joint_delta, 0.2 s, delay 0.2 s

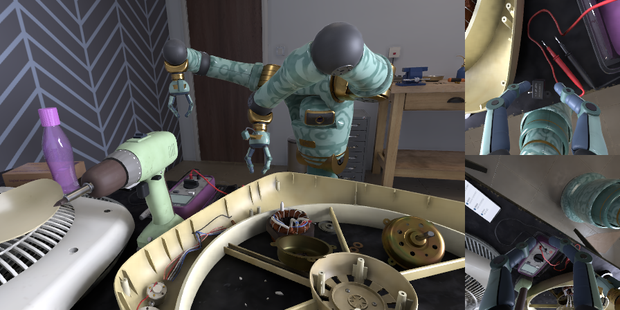R joints 125 57 -103 106 107 -95 -113, 399 -215 197, 0 0 -100, -94 33 1, 14, tips 0 -12 96, 0 12 97. L joints 117 17 -116 127 -101 81 27, 339 35 72, 31 22 -92, 15 -97 -18, 26, tips 0 19 97, 0 -18 96. Torso joints 256. Camera 787 506 323, -59 -75 -31, -77 63 -5

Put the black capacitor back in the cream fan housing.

R500500500500500500500501t500500500i500500500 L472493477513462497544501t500500500i500499500
